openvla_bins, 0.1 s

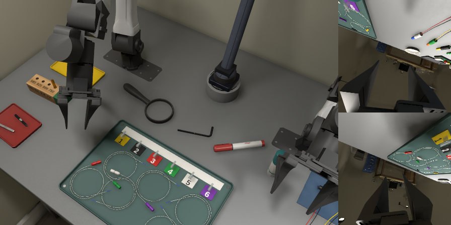R -223 29 795, -8 99 9, 95 5 32, 40. L 245 173 663, -49 87 2, 85 49 -19, 75. Camera 764, -1 -60 -80

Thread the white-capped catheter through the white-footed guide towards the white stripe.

134 136 124 134 122 116 112 128 128 128 128 128 128 255
